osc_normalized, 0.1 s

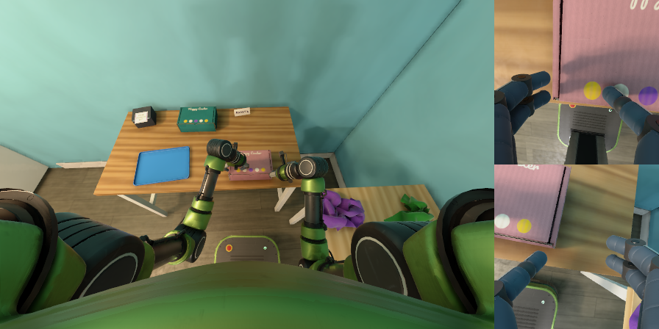R 459 -164 156, 54 -4 -84, 29 -93 23, 65, tips 0 -42 145, 12 40 146, -12 40 146. L 491 62 107, 18 13 -98, 0 -99 -13, 57, tips 0 37 146, 12 -36 147, -12 -36 146. Base. Head 0 61. Camera 98 0 848, 49 0 -87, 0 -100 0

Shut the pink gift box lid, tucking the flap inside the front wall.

[0.000, 0.000, 0.000, 0.000, 0.000, 0.000, -0.03, 0.000, 0.000, 0.000, 0.000, 0.000, 0.000, 0.000, 0.000, 0.000, -0.005, -0.003, -0.023, 0.036, 0.002, 0.012, 0.08, 0.000, 0.000, 0.000, 0.000, 0.000, 0.000, 0.000, 0.000, 0.000, 0.000, 0.000, 0.000, 0.000, 0.000]
